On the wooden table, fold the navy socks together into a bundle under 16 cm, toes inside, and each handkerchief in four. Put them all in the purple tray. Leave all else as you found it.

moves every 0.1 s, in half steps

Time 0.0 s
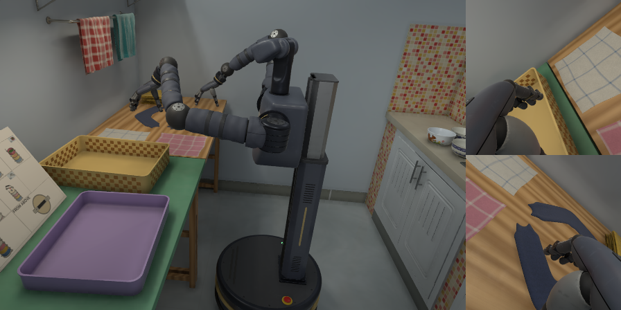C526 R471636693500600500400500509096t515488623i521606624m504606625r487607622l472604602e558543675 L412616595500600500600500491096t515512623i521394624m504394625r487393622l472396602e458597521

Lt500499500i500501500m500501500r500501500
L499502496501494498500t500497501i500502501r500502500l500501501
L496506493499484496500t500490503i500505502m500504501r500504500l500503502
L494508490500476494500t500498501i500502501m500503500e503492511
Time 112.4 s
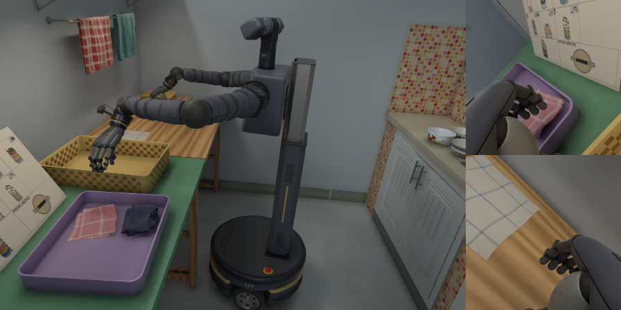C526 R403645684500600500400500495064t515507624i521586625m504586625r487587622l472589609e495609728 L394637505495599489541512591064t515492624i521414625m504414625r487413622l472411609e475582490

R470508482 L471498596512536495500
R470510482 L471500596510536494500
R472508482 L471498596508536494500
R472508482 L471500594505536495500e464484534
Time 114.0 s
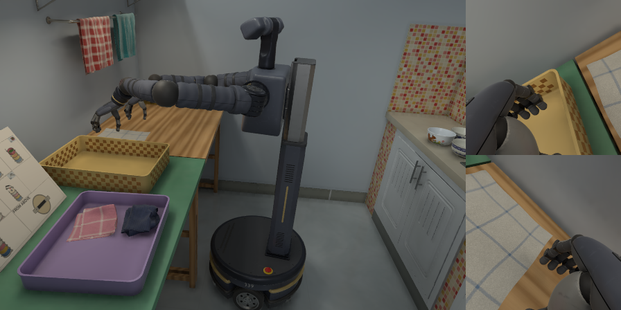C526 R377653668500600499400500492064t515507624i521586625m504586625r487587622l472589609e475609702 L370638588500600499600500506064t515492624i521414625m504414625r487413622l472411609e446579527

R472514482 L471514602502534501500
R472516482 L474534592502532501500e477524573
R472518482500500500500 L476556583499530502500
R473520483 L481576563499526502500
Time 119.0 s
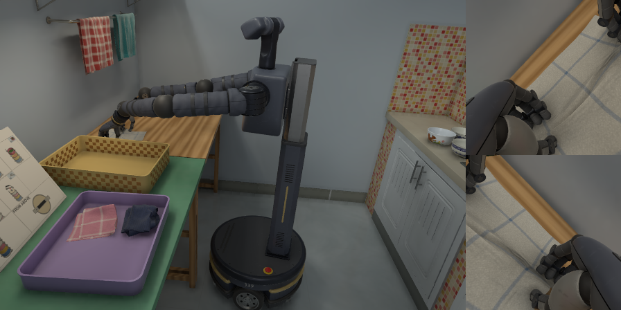C526 R366668662499600500401499490022t515532623i521567625m504569625r487566622l473568609e468610678 L361668616499600501595501468021t515468623i521433625m504432625r488434622l472432609e440599553

Rt501511497i499494499
Rt501509497i500495499m500497499 Li499506499
Rm500497500r500499500l500499500 Lt501496499m500502500r500501500l500501500
Rt500504499i500497500r500499500 Li500504500m500502500r500502500l500502500
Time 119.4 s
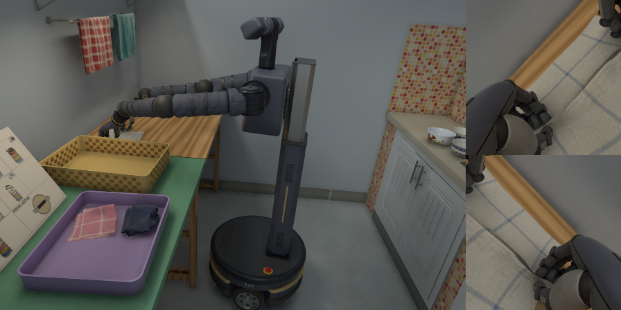C526 R365669662499600500401499490006t516543620i521562623m505566623r487564622l472566609e468611678 L361669616499600501595501468006t516457620i521438623m504434624r488436622l472434609e440599553

Rr500498500l500498500 Lt500497500m500502500
Ri500497500m500498501 Li500504499m500502500r500502500l500502500
Rt500503499m500497500r500498500l501498500 Lt500496499i500504499m500503500r500502500l500502500
Ri500497499r500498500 Li500505499r500502500
Rt500504499i500496499l500498500 Lt500496499m500502500l500502500
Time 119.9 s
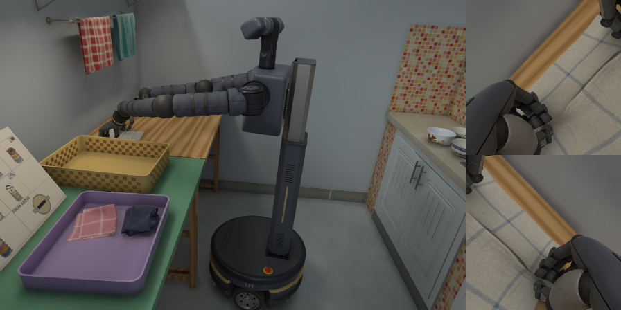C526 R365669662499600500401499490003t516544620i521560624m505563624r487561622l473563609e468611678 L361669616499600501595501468001t516456620i521440624m504438624r488440622l472438609e440599553

Rm499498500 Lr500502500
Lt500495499i499505499m500502500
Rt500505499m500498500r500499500 Li499506499l501501500
Rm500498500l500499500 Lr500501500l501501500
Ri499495499r500498500 Lt500494498i500507498m500502499r500502500l500502500
R501502504t500506498m500497500l500499500 L499502496i500507498m500503500l500502500
R501490504i500494499l500499500 L499490496
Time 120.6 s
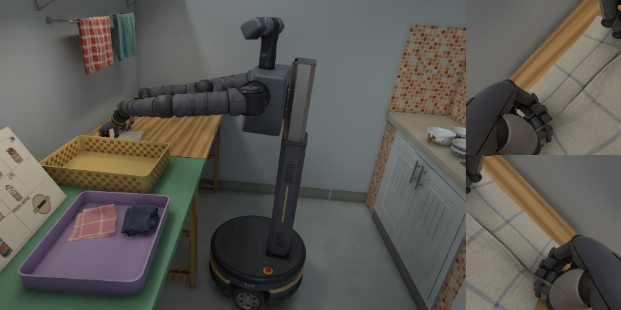C526 R366669662499600500401499490001t516545621i521560624m504562624r487559622l472561609e468611678 L361668616499600501595501468000t516455621i521440625m504440624r488443622l472440609e440599553

R499466502r500499500l500498500e499482520 L499468498t501494498l500501500
R499438502t501507497i500494498m500497499r500498500e497470526 L501438498t501493498i500508498m500503499r500501500l500501500
R503416503i499494498e498464531 L502416499l500501500
R504404501e497460526 L502404499r500502500l500501500
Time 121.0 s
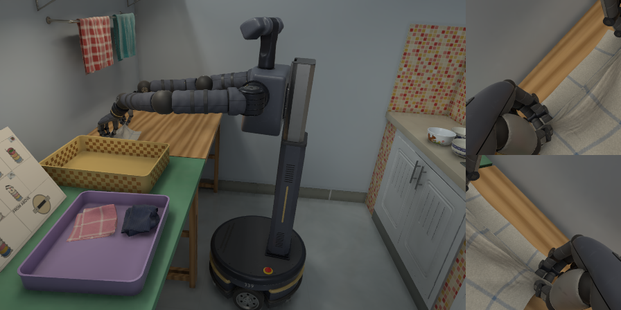C526 R365660662499600500400499490000t516545621i521559624m504561625r487558622l472560609e468606683 L361660616500600500595500468000t516455621i521440625m504441625r488443622l472442609e439593551

R502402501m500497499e497456520 L500402500t501492497i499509497m500503499l500502500
R502406501e495456511 L500406500
R504418501e499462510 L500418500r500501500
R506436502500498500500l501499500e501468511 L502436501500498500500t501491497m500503499
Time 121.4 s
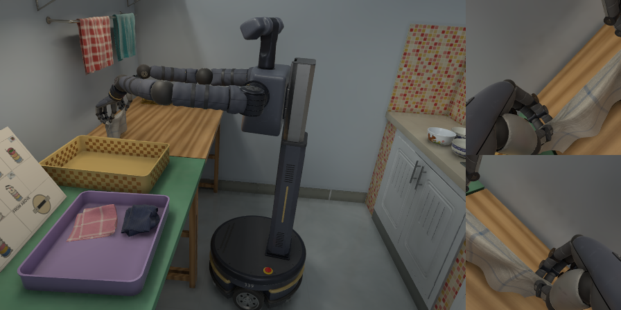C526 R366640662499600500400499490000t516545621i520560624m504560624r487557622l472559609e467597686 L361639616500600500595500468000t516455622i521440625m504441625r488445622l472443609e440583549

R504460501 L502460499
R501482502 L502482501i499510497
Lt501491496m500504498r500501500l500501500
Ri500493498
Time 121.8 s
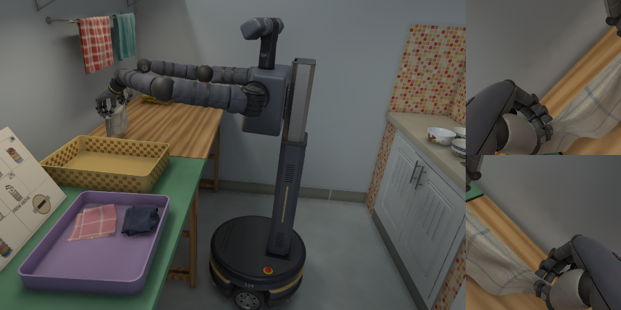C526 R367632662499600500401499489000t516545621i520560624m504560624r487557622l473558609e467594687 L362632616500600500595500469000t516454622i521440626m504441625r488446622l472444609e440581549

hold
hold
hold
hold
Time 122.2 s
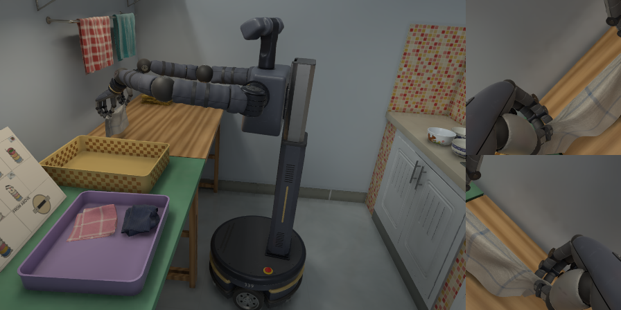C526 R367632662499600500401499489000t516545621i521559625m504560624r487557622l473558609e467594687 L362632616500600500595500469000t516455622i521440626m504442625r488447622l472445609e440581549

R513522499 L511522497
R528544497 L526544496
R540562496 L541560494
R549566496 L549566494e505510464
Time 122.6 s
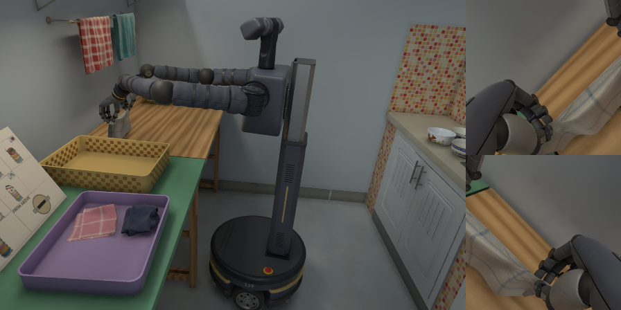C526 R371640662499600500401499489000t516545621i521559625m504560624r487557622l473558609e470600694 L366640615500600500595500469000t516455622i521440626m504442625r488447622l472445609e440584545

R557570494 L556570492e505512466
R562568493 L560566493
R564564494 L564564492
R567560495 L566560492
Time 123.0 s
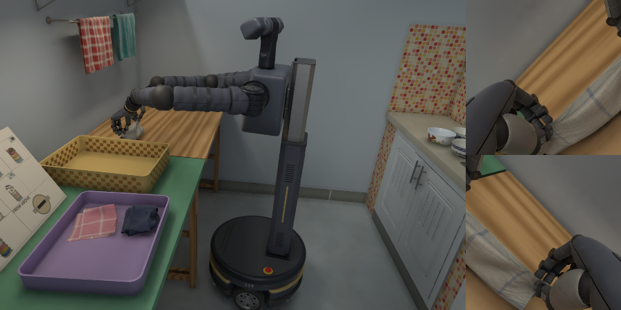C526 R382653660499600500401499489000t516545621i521559625m504560624r487557622l473558609e477610706 L377653614499600500595501469000t516455622i521440626m504442625r488447622l472445609e442587538

R572554492 L570554491
R577548491 L575546491
R581536492 L581536490e508508471
R583528493e539516541 L581526490
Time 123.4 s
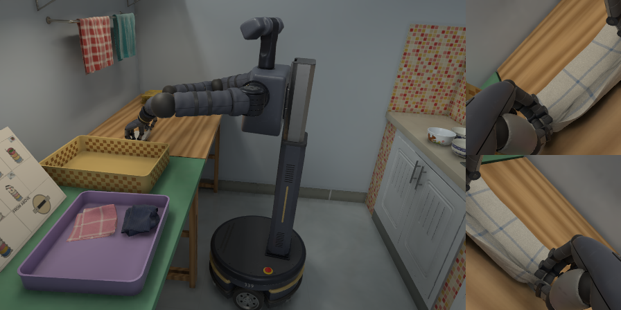C526 R397664659499600500401499489000t516545621i521559625m504560624r487557622l473558609e485617715 L393664613499600500595501469000t516455622i521440626m504442625r488447622l472445609e443591531

R570518493 L568514493
R551508495t501507497 L549508494
R528504497t500502500i500497499m500499500r500502500l499503500 L526504496t500497499i500507498m500501500r500497500l500497500
Rt500491502i500503500m500503500r500507500l499507500 Lt500509501i500499499m500496500r500492500l500493500
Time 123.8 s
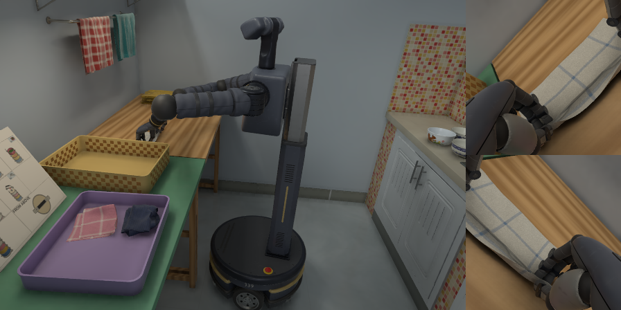C526 R411667657499600500401499490000t516544621i521559625m504560624r487557622l473559609e491619720 L406667611499600500595501469000t516455622i521440626m504442625r488446622l472444609e445592528

Rt499484503i500507501m500506501r500508500l500508500 Lt499517503i500494500m500492501r500493499l500489500
R499500502t499483503i500508501r500508500l500508500 L500500500t499518502i500492500m500492500r500492500l500492500
Rt499489502i500505501 Lt499512501r500493500l500493500
Rt500496500 Lt500505500i500498500
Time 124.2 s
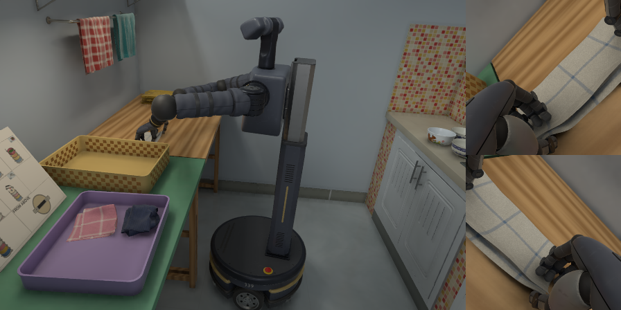C526 R411667658499600500401499490023t515528625i521566625m504566625r487566622l472568609e491619720 L406667611500600500595500469023t515472624i521434625m504434625r488436622l472434609e445592528

L500500500t500501500
hold
hold
hold
R501486498 L500476500
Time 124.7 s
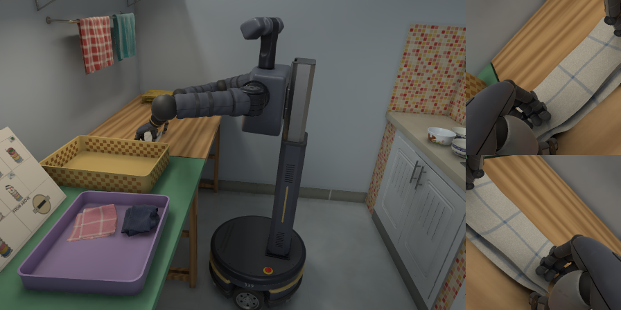C526 R411667657499600500401499490024t515528624i521567626m504566625r487567622l472569609e491619720 L406666611500600500595500469025t515473624i521434625m504433625r488434622l472431609e445592528

R501472496t500496500i500504500m500504500r500504500l501504500 L501450498t500504500i500495500m500496500r500495500l500495500
R499464487500492500500t500487500i500512500m500513500r500511500l501510500 L502430494t500513500i500487500m500487500r500486500l500487500
R496466476500484500500t500480500i500520500m500519500r500515500l500520500 L502428492t500519500i500481500m500484501r500486501l500481500
R492474473499474502500t500482500i500517500m500516500r500518500l501515501 L500436492m500485500r500487500e508464486
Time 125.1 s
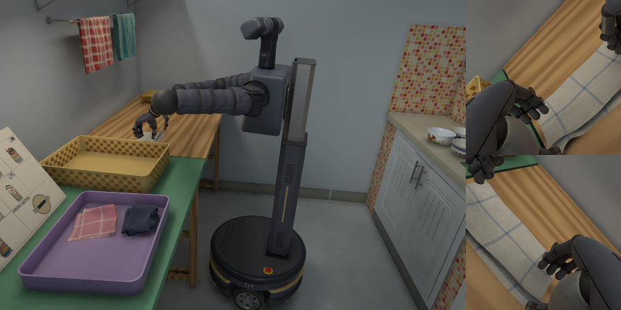C526 R410661655499600500401499484046t515517624i521578626m504578626r487577622l473580610e489616719 L406654610499600500595501469047t515484624i521422626m504422625r488422622l472419610e446586525

R494486476500466500500m500511500 L499448489r500491500e509464488
R495494478500464500500t500495500l500502500 L499458489e509472488
R495496478498462499500l499502499 L501462490e507486487
R495494480498462501500 L499462487e507484487
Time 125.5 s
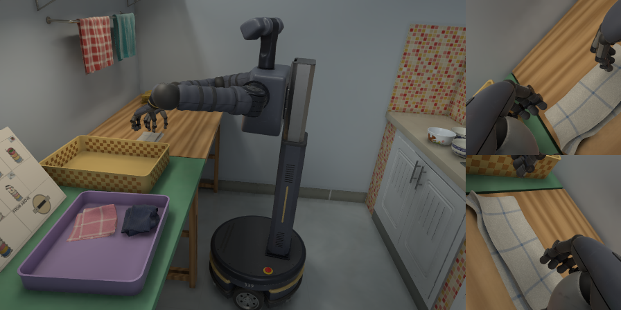C526 R409658649499600499410499456068t515505624i521588626m504588626r487589622l472589609e487614718 L406643608500600500595500469064t515493624i521414625m503414625r487414622l472412609e448580522

R497498481499464502500 L500468485
R497500481500464500500l501500500 L501474482
R495498480500464500500l501499501 L500478477
R495498480500462500500 L499482471
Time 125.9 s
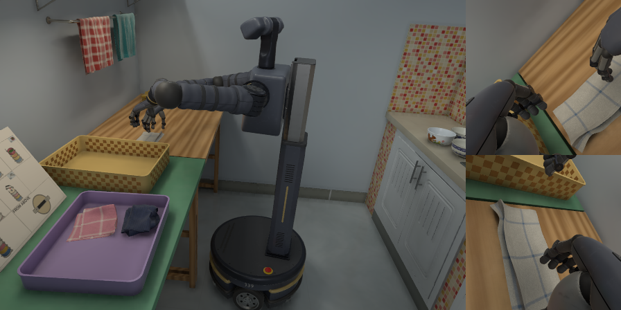C526 R408658645499600499426499433068t515505624i521588626m504588626r487589622l473590609e485613716 L406638603500600500595500469064t515493624i521414625m503414625r487413622l472412609e450578518

R497500481500462500500l500501500 L500484469
R497500481500462500500 L501484471
R496502483500464500500 L500480475
R494502482499464502500 L500474477
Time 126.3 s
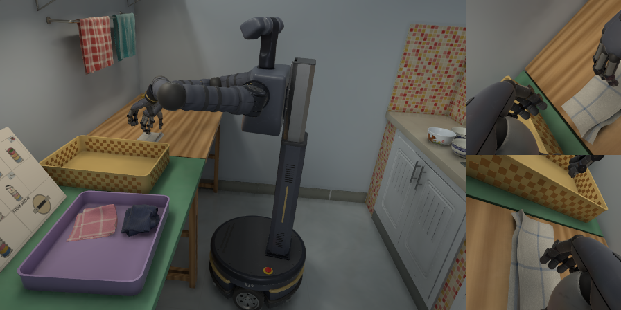C526 R407658641500600499446499416068t515505624i521588626m504588626r487589622l473591609e482614711 L406634597500600500595501469064t515493624i521414625m503414625r487413622l472412609e454577513

R495502480499462502500 L500472477
R497500479500462500500 L500470475
R495500478500464500500 L500468475
R493502478500464500500e477490461 L500466475
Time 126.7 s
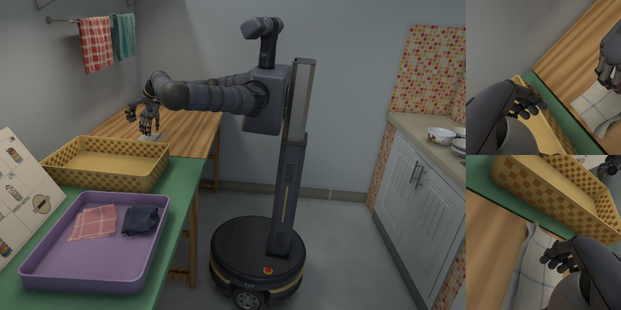C526 R406659636500600498472498404068t515505624i521588626m504588626r487589622l473591609e478614704 L406627592500600500595501469064t515493624i521414625m503414625r487413622l472412609e457575508

R495502478500466500500 L502466478
R497500481502474501500 L501470482e514488487
R498500483500482500500 L500476485e511488490
R498500491500490500500 L500486492e505494497
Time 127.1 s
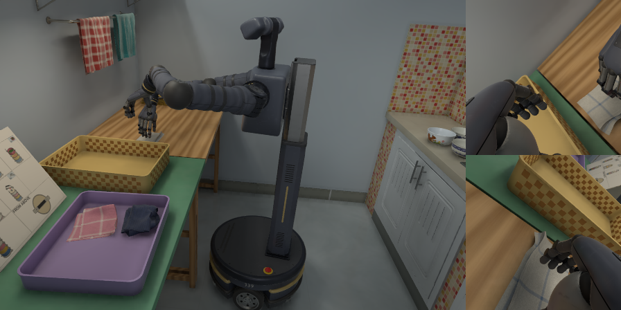C526 R406659632500600498489498401068t515505624i521588626m504588626r487589622l473591609e473613696 L406621588500600500595500469064t515493624i521414625m503414625r487413622l472412609e460573505

Le502496499
L500500500
hold
R500502500
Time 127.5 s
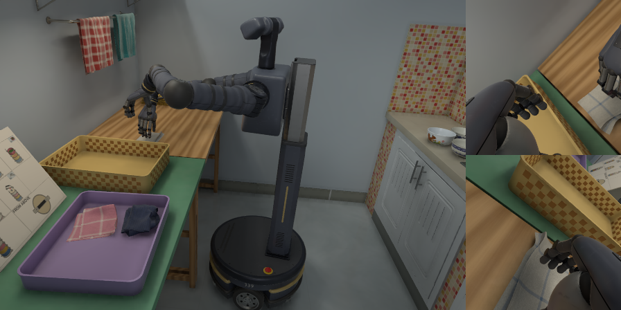C526 R405659632500600498489498401068t515505624i521588626m504588626r487589622l473591609e473612696 L406621588500600500595500469064t515493624i521414625m503414625r487413622l472412609e460573505

R494516500
R487532501
R487540501
R492540500501500502500
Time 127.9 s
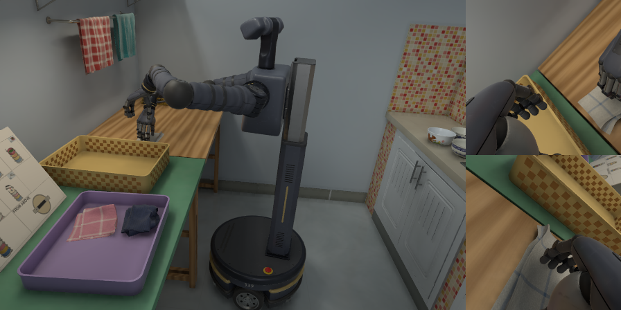C526 R403665633500600498489499401068t515505624i521588626m504588626r487589622l473591609e473615693 L406621588500600500595500469064t515493624i521414625m503414625r487413622l472412609e460573505

R498532499
R500522500
hold
hold
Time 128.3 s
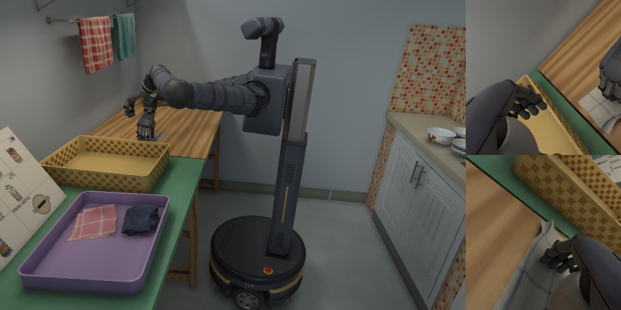C526 R403668632499600499490499401068t515505624i521588626m504588625r487589622l473591609e473616691 L406621588500600500595500469064t515493624i521414625m503414625r487413622l472412609e460573505

R499510502t500503500m500499500r500494500l500494501
Rt500510500i500497500m500498500
Rt501516500i500494500m500496500
Rt501519500i500492500m500495500
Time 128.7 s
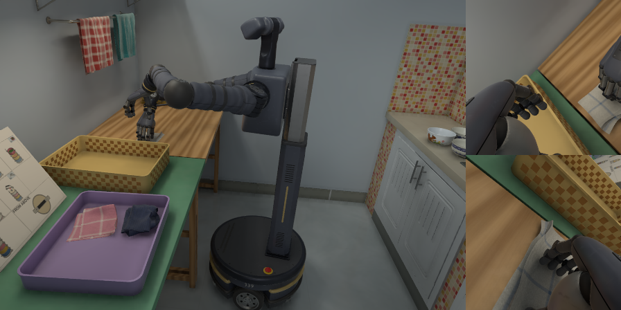C526 R403668632499600499489499401059t515511624i521584626m504586625r487583622l473585610e473616691 L406621588500600500595500469064t515493624i521414625m503414625r487413622l472412609e460573505

Rt501517499i500492500m500494500r500497500l500498499
Rt501515498i500492499m500493499r500495500l500495499
Rt501513498i500491499m500492499r500492500l500493500
Rm500493499r500492500l500493500
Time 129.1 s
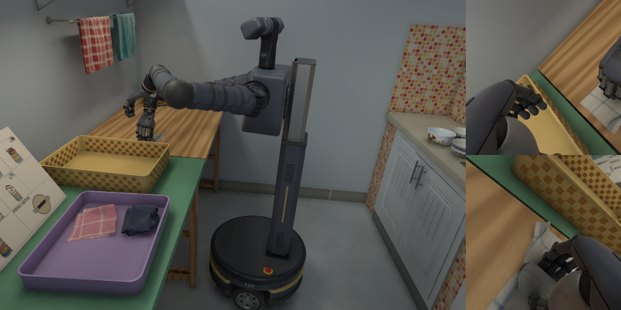C526 R403668632499600499490499401034t516528623i521576625m504577624r487577622l473579609e473617691 L406621588500600500595500469064t515493624i521414625m503414625r487413622l472412609e460573505

R501508504501500498500t500502500m500495500r500493500l500494500
Rt500498501m500496501r500494500l500494500
Rt499496501r500495500l500495500
Rl500496500
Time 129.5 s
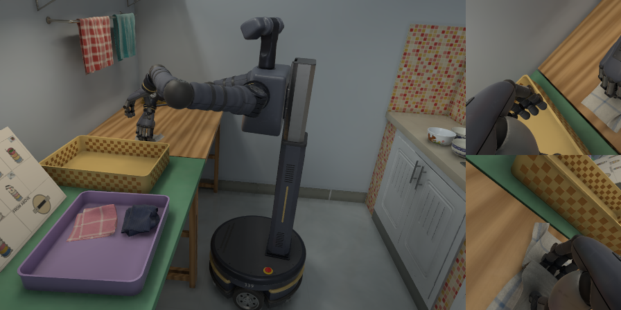C526 R403668632499600498490498401029t516529623i521573625m504573625r487569622l473572609e473617691 L406621588500600500595500469064t515493624i521414625m503414625r487413622l472412609e460573505

Rt499496501m500499500l500498500
Rt500494501i500501500m500501500r500502500l500502500
Rt500492501i500502500m500502500r500506500l500506500
Rt500491501r500506500l500507500
Rt499491502i500502501
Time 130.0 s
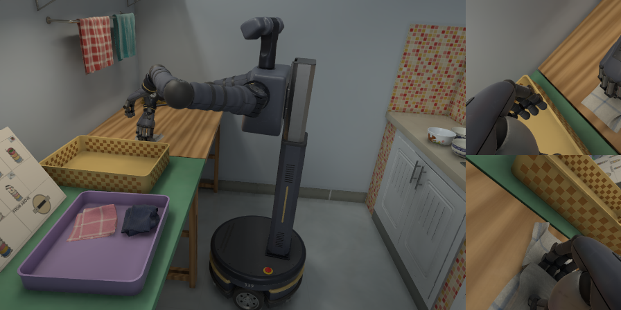C526 R403668632499600499490499401035t515524623i521574625m504574625r487574622l473576609e473616691 L406621588500600500595500469064t515493624i521414625m503414625r487413622l472412609e460573505

Rt499491502m500502501l500502500
Rt500499500m500500501r500495500l500495500
Rt500507499i500496500m500497500l500494500
Rt501514497i500493499m500495499
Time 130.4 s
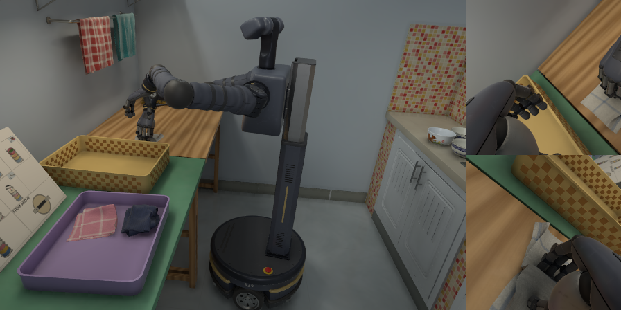C526 R403668632499600499490499401034t515525624i521574626m504573625r487570622l472572609e473616691 L406621588500600500595500469064t515493624i521414625m503414625r487413622l472412609e460573505

Rt501515497i500492499
Ri500493499m500496499r500498500l500498500
Rt500502500i500496499r500497500l500497500
Rt500504500i500495499m500497500r500496500l500496500
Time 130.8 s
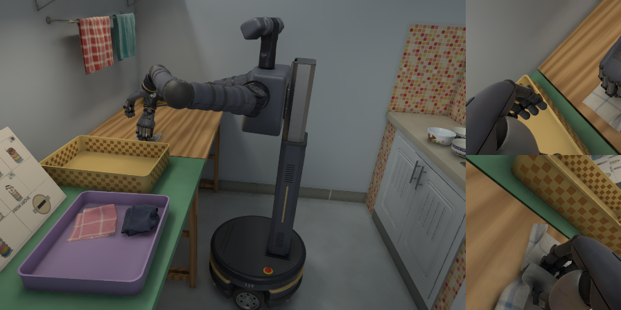C526 R403669632499600499490498401017t516536622i521568624m504569624r487568622l472570609e473617691 L406621588500600500595500469064t515493624i521414625m503414625r487413622l472412609e460573505

Ri500495499m500497499
Rt500506499i500495500m500497500r500497500l500497500
Rt500505499i500495500m500497500
Rm500497500r500497500l500497500
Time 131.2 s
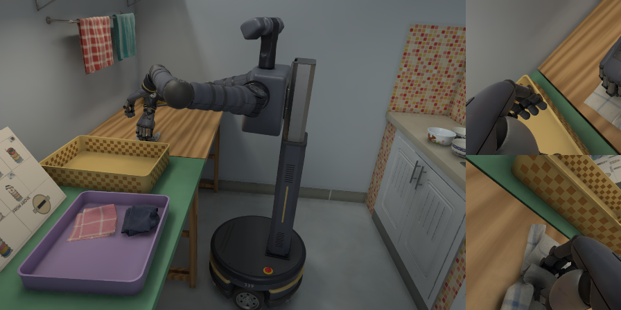C526 R403669632499600499490498401008t516542621i521563624m504565624r487564622l472566609e473617691 L406621588500600500595500469064t515493624i521414625m503414625r487413622l472412609e460573505

Rt500504499i500495499m500496500r500497500l500497500
Rt500504499r500497500l500497500
Ri500496499m500497500
Rt501504499i500495499r500498499l500498500
hold
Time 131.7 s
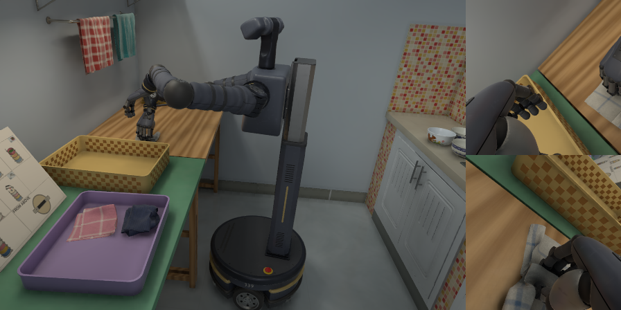C526 R403669632499600499490499401004t516543621i521561624m504562624r487561622l472562609e473617691 L406621588500600500595500469064t515493624i521414625m503414625r487413622l472412609e460573505

R501498502t501505498m500498499r500498500l500498500
R501484502i499495499m500498500r500498500
R499460502m500498500
R500430500l500499500
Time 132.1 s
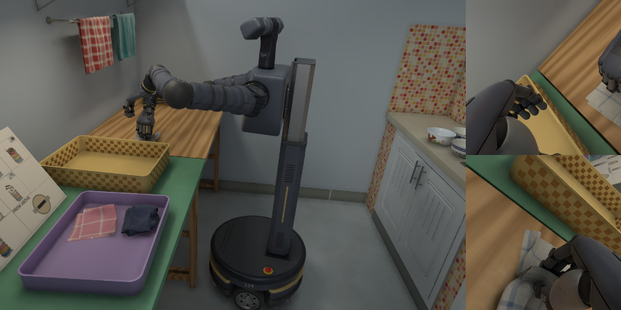C526 R403663633500600499490499401000t516544621i520559624m504560624r487559622l472561609e473615692 L406621588500600500595500469064t515493624i521414625m503414625r487413622l472412609e460573505

R502408501t500505499m500498500r500499500
R502398501i500496499e492448514
R500394500r500499500l501499500e490444508
R500394500t501506498i500495499m500498499r500498500l501498500e491442504
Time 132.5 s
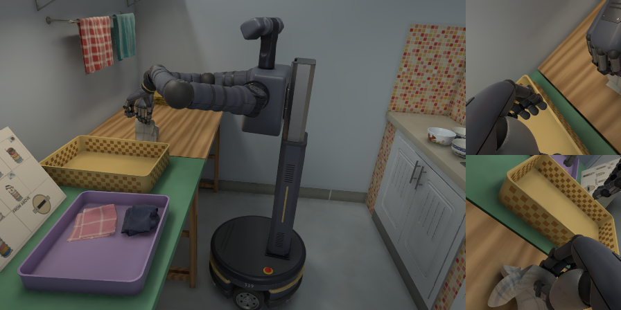C526 R403641633499600499490499401000t516545621i521559624m504559624r487558622l472560609e471605695 L406621588500600500595500469064t515493624i521414625m503414625r487413622l472412609e460573505

R501394498i500494499
R500394500
R502394499i500494498m500497499r500499500
R502400501t500507498l500499500
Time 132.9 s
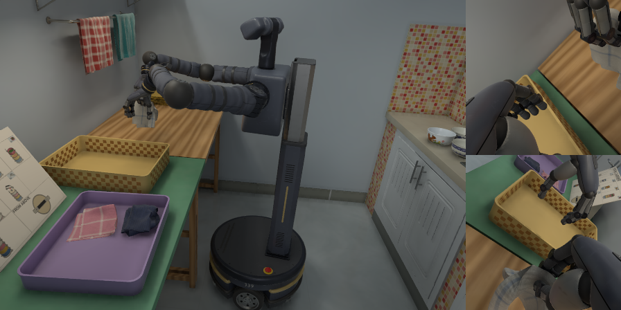C526 R403621633499600499490499401000t516544622i521559625m504559624r487556622l473558609e469593693 L406621588500600500595500469064t515493624i521414625m503414625r487413622l472412609e460573505

R500414500r500499500
R500434500
R500458500i500493498r500499500l500499500e502468494
Rt501508497r500499500e501482498
